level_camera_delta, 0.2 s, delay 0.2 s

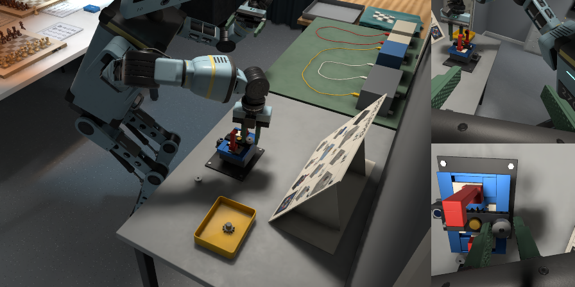R 112 762 894, 0 100 0, 97 0 -25, 29. L 102 608 1364, -43 21 -88, -90 -4 44, 110. Base. Camera 870, 0 66 75, 100 0 0

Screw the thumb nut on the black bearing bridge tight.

R499500500500397500500 L500500500 B500500500
